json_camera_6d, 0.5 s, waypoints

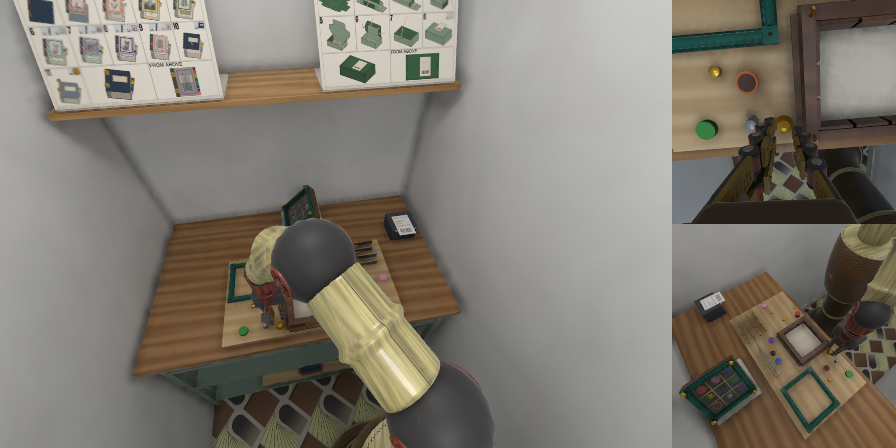R -202 314 925, 0 68 73, 99 -12 10, 21. Base. Camera 988, 1 -67 -74
{"arm": {"position": [-0.202, 0.314, 0.925], "rotation": [-0.153, -0.724, 0.673, 0.988, -0.115, 0.100], "gripper": 0.021}, "base": [0.000, 0.000, 0.000]}

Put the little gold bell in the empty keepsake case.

{"arm": {"position": [-0.200, 0.318, 0.927], "rotation": [-0.150, -0.729, 0.668, 0.989, -0.106, 0.106], "gripper": 0.020}, "base": [0.000, 0.000, 0.000]}
